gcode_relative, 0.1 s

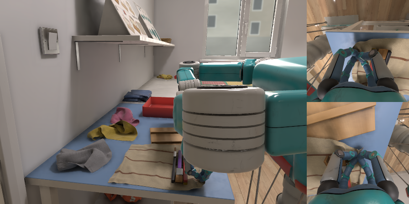R 343 -62 25, -15 2 -99, -66 74 12, 6, tips 0 -11 120, 6 0 117, 0 9 119, -8 0 119. L 345 111 26, -16 1 -99, 73 67 -11, 0, tips 0 1 116, 8 0 120, 0 -8 120, -8 0 120. Base. Camera 405 646 371, 12 -96 -24, -99 -13 0

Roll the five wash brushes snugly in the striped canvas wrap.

T1 G91 G1 X0.7 Y-0.4 Z2.6 A-0.2 B1.4 C0.0 S0.6
T2 G91 G1 X0.8 Y-0.2 Z1.4 A0.0 B1.5 C0.0 S0.0
